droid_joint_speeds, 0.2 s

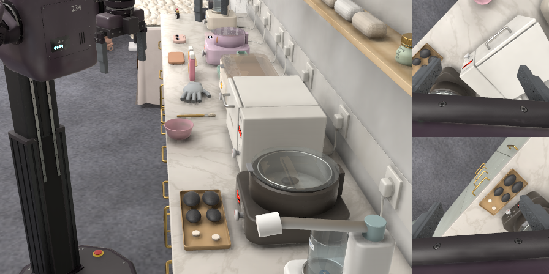R joints 149 13 -132 86 -74 58 149, 500 -110 441, 0 0 -100, 0 100 0, 110. L joints -8 146 25 101 -84 56 122, 423 320 465, 0 0 -100, 0 100 0, 110. Torso joints 867. Camera 1433 -925 865, -57 69 -45, 77 64 1

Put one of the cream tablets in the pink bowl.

[0.00, 0.00, -0.01, 0.00, 0.00, 0.00, -0.01, 0.00, 0.00, 0.01, 0.00, -0.01, 0.00, 0.01, 0.00, 0.36, 0.000]
